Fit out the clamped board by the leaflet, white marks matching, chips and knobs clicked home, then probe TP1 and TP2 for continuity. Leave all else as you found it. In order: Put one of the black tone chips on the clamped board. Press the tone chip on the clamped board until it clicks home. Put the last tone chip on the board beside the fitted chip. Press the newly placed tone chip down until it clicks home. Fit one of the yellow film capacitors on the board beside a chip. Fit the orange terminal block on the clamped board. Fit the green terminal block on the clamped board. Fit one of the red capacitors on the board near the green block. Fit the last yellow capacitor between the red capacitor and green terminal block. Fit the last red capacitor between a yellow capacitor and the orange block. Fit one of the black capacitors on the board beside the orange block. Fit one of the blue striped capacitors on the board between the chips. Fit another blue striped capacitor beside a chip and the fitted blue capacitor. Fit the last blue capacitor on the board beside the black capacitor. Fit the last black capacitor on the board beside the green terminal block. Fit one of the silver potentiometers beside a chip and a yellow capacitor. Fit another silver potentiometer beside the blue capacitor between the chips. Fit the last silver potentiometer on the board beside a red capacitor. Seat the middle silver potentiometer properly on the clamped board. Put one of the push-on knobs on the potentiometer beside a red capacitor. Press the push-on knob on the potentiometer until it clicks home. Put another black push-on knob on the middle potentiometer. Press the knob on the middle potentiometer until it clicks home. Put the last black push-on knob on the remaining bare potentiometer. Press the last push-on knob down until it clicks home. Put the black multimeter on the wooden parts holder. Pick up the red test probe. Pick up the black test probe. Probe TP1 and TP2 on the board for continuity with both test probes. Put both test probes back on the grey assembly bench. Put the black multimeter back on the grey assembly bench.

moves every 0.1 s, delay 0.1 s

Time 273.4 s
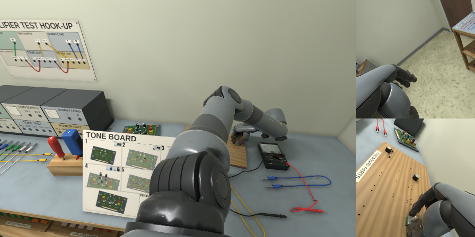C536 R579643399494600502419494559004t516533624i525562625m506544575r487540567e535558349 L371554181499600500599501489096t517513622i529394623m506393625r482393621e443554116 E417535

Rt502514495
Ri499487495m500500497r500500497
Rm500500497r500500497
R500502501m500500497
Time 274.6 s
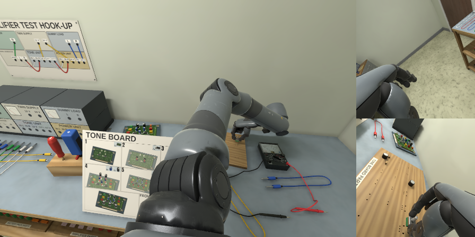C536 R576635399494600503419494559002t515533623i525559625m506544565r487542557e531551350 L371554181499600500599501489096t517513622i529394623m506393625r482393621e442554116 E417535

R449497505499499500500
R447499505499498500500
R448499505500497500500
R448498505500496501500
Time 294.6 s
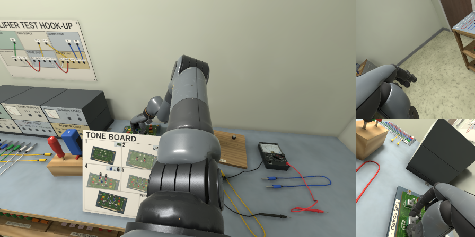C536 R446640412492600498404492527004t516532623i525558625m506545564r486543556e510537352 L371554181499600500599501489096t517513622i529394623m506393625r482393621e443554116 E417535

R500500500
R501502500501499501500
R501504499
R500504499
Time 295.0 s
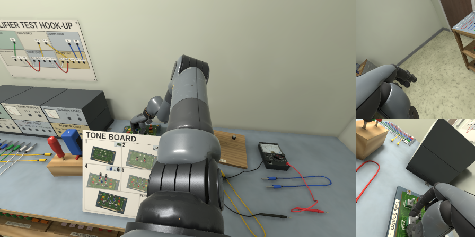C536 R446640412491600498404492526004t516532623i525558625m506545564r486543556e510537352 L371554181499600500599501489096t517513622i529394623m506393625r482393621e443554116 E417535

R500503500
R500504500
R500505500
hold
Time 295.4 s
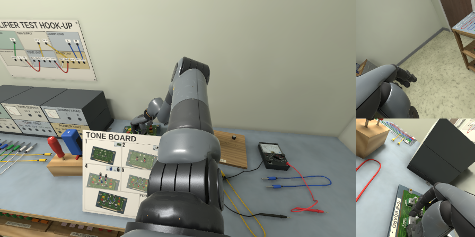C536 R446642412491600499404491526004t516531623i525558625m506545564r486543556e511539352 L371554181499600500599501489096t517513622i529394623m506393625r482393621e443554116 E417535

hold
R500504500
hold
hold
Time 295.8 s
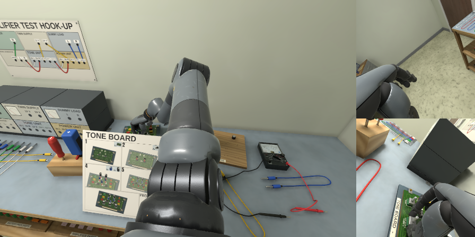C536 R446642412491600499404491526004t516532623i525558625m506545564r486543556e511539353 L371554181499600500599501489096t517513622i529394623m506393625r482393621e443554116 E417535

R500501500
R500497500
R500495500
R500494500
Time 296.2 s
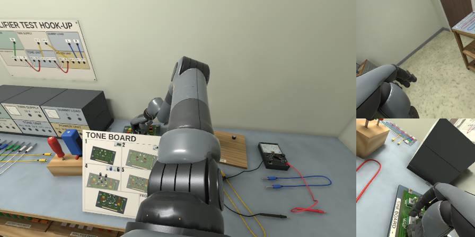C536 R446641411491600498404492526004t516532623i525558625m506545564r486543556e511538352 L371554181499600500599501489096t517513622i529394623m506393625r482393621e443554115 E417535

hold
hold
hold
R500500500
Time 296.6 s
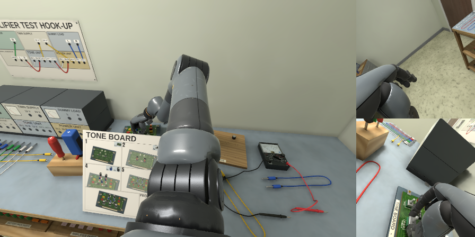C536 R446640412491600498404491526004t516532623i525558625m506545564r486543556e510537352 L371554181499600500599501489096t517513622i529394623m506393625r482393621e443554116 E417535

hold
hold
R500502500
R500504500
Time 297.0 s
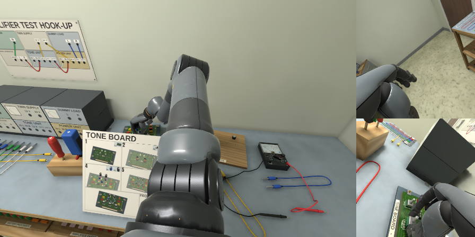C536 R446640412491600498404491526004t516532623i525558625m506545564r486543556e510537352 L371554181499600500599501489096t517513622i529394623m506393625r482393621e443554116 E417535

R500505500
R500504501
R500504500
R500505499
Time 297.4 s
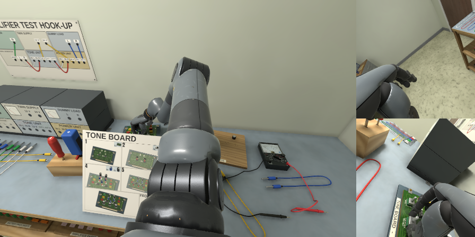C536 R446642412491600498404491526004t517532623i525558625m506545564r486543556e511539352 L371554181499600500599501489096t517513622i529394623m506393625r482393621e443554116 E417535

hold
R500505500
hold
hold
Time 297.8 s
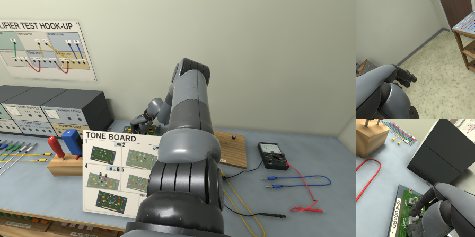C536 R446642412491600499404491526003t516532623i525558625m506545564r486543556e511539353 L371554181499600500599501489096t517513622i529394623m506393625r482393621e443554116 E417535

R500501500
R500498500
R500496500
R500494500t504511497
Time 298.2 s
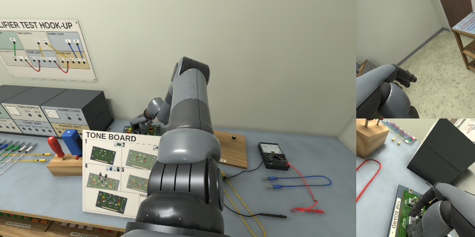C536 R446641411491600498404492526004t516532623i525558625m506545564r486543556e511538352 L371554181499600500599501489096t517513622i529394623m506393625r482393621e443554115 E417535

hold
hold
hold
hold
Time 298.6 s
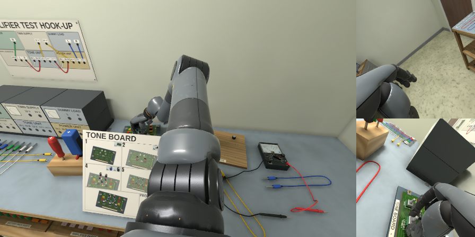C536 R446640412491600498404491526004t518531624i525558625m506545564r486543556e510537352 L371554181499600500599501489096t517513622i529394623m506393625r482393621e443554116 E417535

R500500500500497500500
R500501500500496500500
R500502499500497500500
R500503500
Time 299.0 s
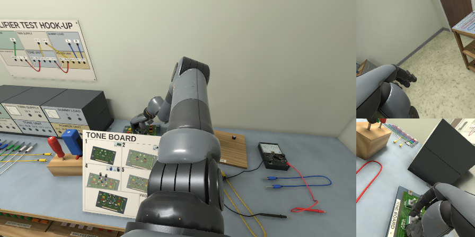C536 R446641412491600498403491522004t518531624i525558625m506545564r486543556e511538352 L371554181499600500599501489096t517513622i529394623m506393625r482393621e443554116 E417535

R500503500
R500503500
R500504500t501511497
R501505499
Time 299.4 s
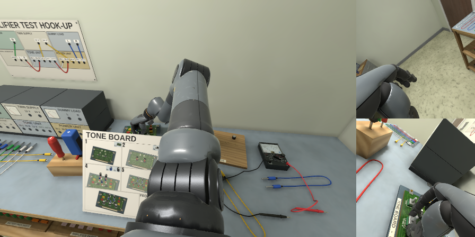C536 R446642412491600498403491522004t518531623i525558625m506545564r486543556e511540353 L371554181499600500599501489096t517513622i529394623m506393625r482393621e443554116 E417535

R501505500
hold
hold
R501501500
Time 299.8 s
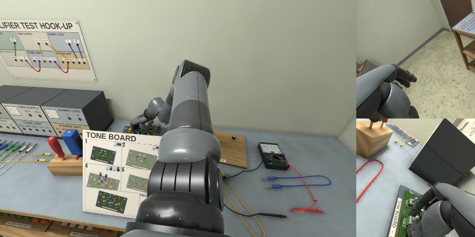C536 R446642412491600498403491522003t517532623i525558625m506545564r486543556e511541353 L371554181499600500599501489096t517513622i529394623m506393625r482393621e443554116 E417535

R501498500
R500496500
R500494500
hold
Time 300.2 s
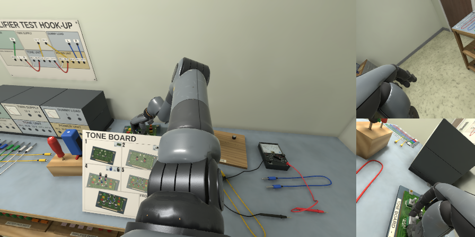C536 R446641411491600498403491522003t516532623i525558625m506545564r486543556e511539352 L371554181499600500599501489096t517513622i529394623m506393625r482393621e443554115 E417535

hold
hold
hold
R500501500500501500500
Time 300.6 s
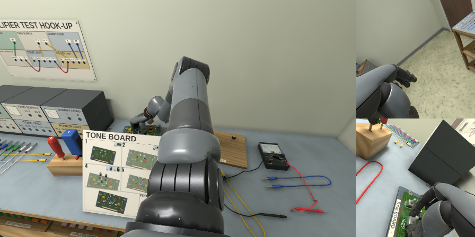C536 R446640412491600498403491522003t516532623i525558625m506545564r486543556e510538352 L371554181499600500599501489096t517513622i529394623m506393625r482393621e443554116 E417535

R500501499500503500500
R500501499500503500500
R500501500
hold
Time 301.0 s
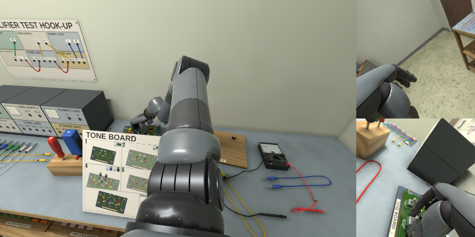C536 R446641411491600498403492525003t516532623i525558625m506545564r486543556e510538352 L371554181499600500599501489096t517513622i529394623m506393625r482393621e443554116 E417535

R500501500
R500501500
hold
hold
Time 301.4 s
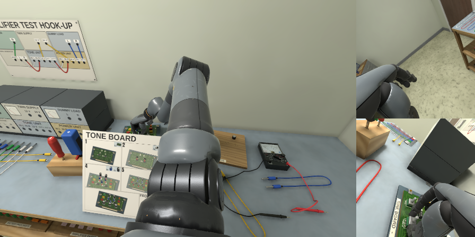C536 R446641412491600498403491525003t516532623i525558625m506545564r486543556e510538352 L371554181499600500599501489096t517513622i529394623m506393625r482393621e443554116 E417535

hold
R500501500
R500502500
hold
R500501500
R500501500
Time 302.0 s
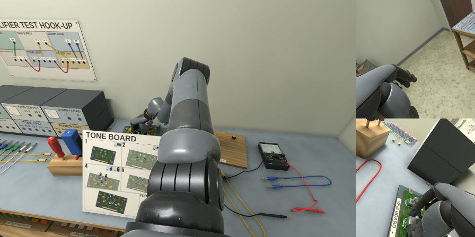C536 R446642412491600498403492525003t516532623i525558625m506545564r486543556e511539352 L371554181499600500599501489096t517513622i529394623m506393625r482393621e443554116 E417535

R500501500
hold
R500501500
hold
Rt504510497
Rt503508498i499492497
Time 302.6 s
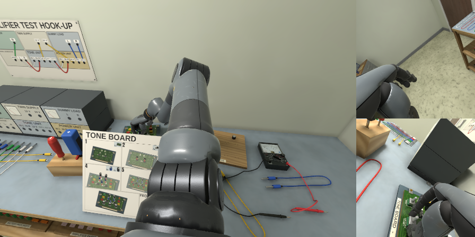C536 R446642412491600498403492525003t516532623i525558625m506545564r486543556e511539353 L371554181499600500599501489096t517513622i529394623m506393625r482393621e443554116 E417535

Rt501503499i500497499
Rt500499500i500501500
Ri500501500
Rt500498500i500501500
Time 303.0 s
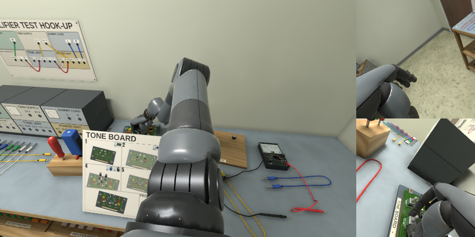C536 R446642412491600498403492525005t516531623i525560625m506545564r486543556e511539353 L371554181499600500599501489096t517513622i529394623m506393625r482393621e443554116 E417535

Rt500497500i500502500
Rt500496500i500503499
Rt500495500
R500500500i500501500
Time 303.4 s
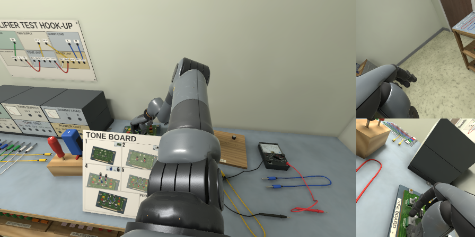C536 R446642412491600498403492525008t516530623i525562625m506545564r486543556e511539353 L371554181499600500599501489096t517513622i529394623m506393625r482393621e443554116 E417535

Rt500495501
hold
hold
R500499500
R500498500
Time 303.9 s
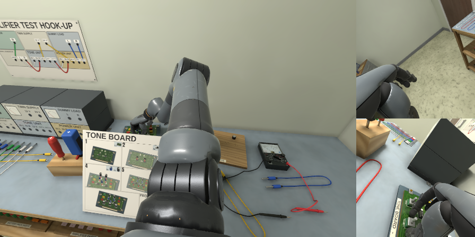C536 R446642412491600498403492525012t516526623i525563625m506545564r486543556e511539353 L371554181499600500599501489096t517513622i529394623m506393625r482393621e443554116 E417535

R500498500t500501500i500501500m500500501r500500501
Rt500503500m500499505r500499505
Ri500502500m500498507r500497506
R500499500i500501500m500499508r500498507
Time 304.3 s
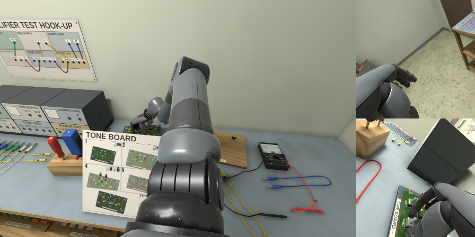C536 R446641411491600498403492525011t516526624i525564625m506544566r487542559e510538352 L371554181499600500599501489096t517513622i529394623m506393625r482393621e443554116 E417535

Rm500500506r500499505
R500499500t501500500m500501504r500500504
R500495500
R501489500r500500502
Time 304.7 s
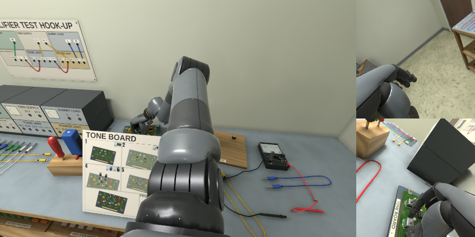C536 R446641411491600498403492525010t517527624i525565625m506544574r487541565e510538352 L371554181499600500599501489096t517513622i529394623m506393625r482393621e443554116 E417535

R503482499500499500500m500500501
R507479497500497500500
R517484494500491500500
R527491491500486499500
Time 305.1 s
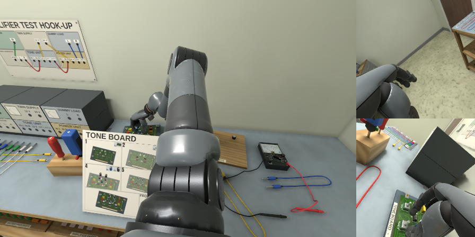C536 R448633411491600498403491521010t517527624i525565625m506544575r487541567e508531350 L371554181499600500599501489096t517513622i529394623m506393625r482393621e443554116 E417535

R532496490500483499500
R534497490500482499500
R535497489500482499500
R535497488499482499500
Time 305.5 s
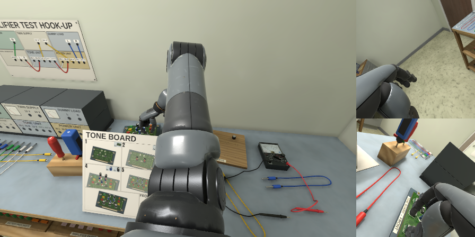C536 R462631407492600498400492496010t517527624i525565625m506544575r487541567e507527349 L371554181499600500599501489096t517513622i529394623m506393625r482393621e443554116 E417535

R535498488499481499500
R535500489500482500500
R535501489500482500500
R535501488500482499500
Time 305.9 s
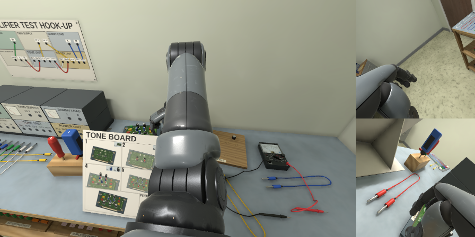C536 R477631402493600497405492470010t517527624i525565625m506544575r487541567e508527349 L371554181499600500599501489096t517513622i529394623m506393625r482393621e443554116 E417535

R535501488500482499500
R534501489500482499500
R534502489500482499500
R534503489499482500500
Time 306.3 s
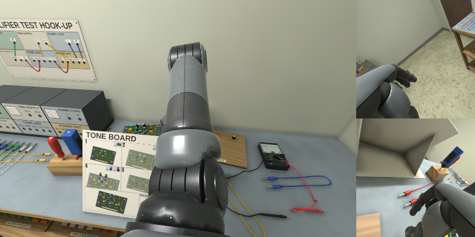C536 R492631397495600496416494445010t517527624i525565625m506544575r487541567e509528349 L371554181499600500599501489096t517513622i529394623m506393625r482393621e443554116 E417535

R535504489500482500500
R535504489500482499500
R532504490500483499500
R527505490500485500500
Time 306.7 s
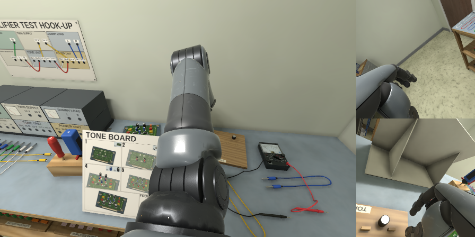C536 R507633393496600496434494425010t517527624i525565625m506544575r487541567e510530350 L371554181499600500599501489096t517513622i529394623m506393625r482393621e443554116 E417535

R518510493500490500500
R509513497500495499500
R503510500
hold
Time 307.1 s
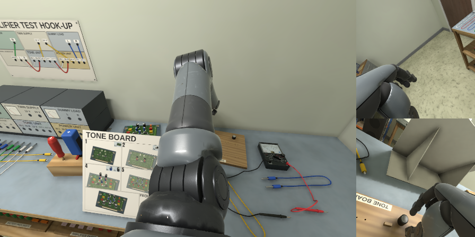C536 R514637390497600496444495417010t517527624i525565625m506544575r487541567e512533351 L371554181499600500599501489096t517513622i529394623m506393625r482393621e443554116 E417535

R500500500500500500500
R500499499
R500500498t499497500i500503500
R500506495t500497500i501504500
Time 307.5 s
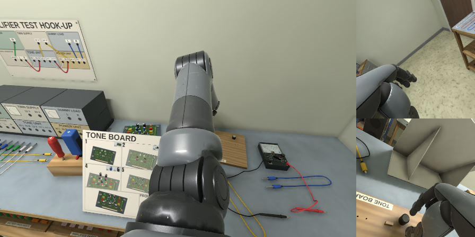C536 R514637390497600496444495417010t517527624i525565625m506544575r487541567e513534351 L371554181499600500599501489096t517513622i529394623m506393625r482393621e443554116 E417535

R500511491499500500500t500497500
R500513492
R500511497
R500506500
